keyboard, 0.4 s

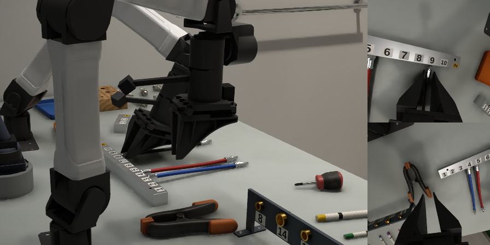R -4 359 984, -2 100 -1, -30 0 95, 21. L -113 455 1237, -41 91 -2, -48 -20 86, 20. Camera 1278, 1 30 95, 100 -2 0

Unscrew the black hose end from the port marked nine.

L> w1 k17 l9 x1
